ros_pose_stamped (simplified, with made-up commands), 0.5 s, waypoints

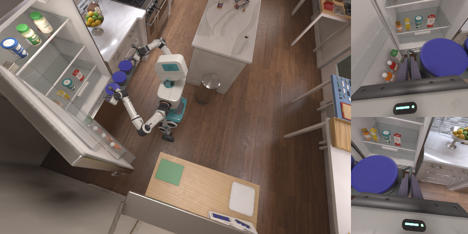R 514 -149 545, 71 1 -70, 1 -100 0, 9. L 515 314 544, 71 0 -70, -1 -100 0, 9. Base. Camera -118 773 1704, 3 -38 -92, -96 -27 8
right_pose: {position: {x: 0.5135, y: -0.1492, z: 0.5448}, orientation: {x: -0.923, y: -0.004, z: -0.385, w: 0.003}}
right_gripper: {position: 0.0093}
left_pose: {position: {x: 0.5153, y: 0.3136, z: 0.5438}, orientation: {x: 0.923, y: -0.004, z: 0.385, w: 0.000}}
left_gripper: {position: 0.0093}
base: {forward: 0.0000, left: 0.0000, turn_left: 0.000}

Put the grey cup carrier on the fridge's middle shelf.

right_pose: {position: {x: 0.5129, y: -0.1509, z: 0.5464}, orientation: {x: -0.921, y: -0.001, z: -0.390, w: 0.001}}
right_gripper: {position: 0.0003}
left_pose: {position: {x: 0.5149, y: 0.3145, z: 0.5458}, orientation: {x: 0.921, y: -0.001, z: 0.390, w: 0.001}}
left_gripper: {position: 0.0000}
base: {forward: 0.0787, left: 0.0000, turn_left: -0.002}
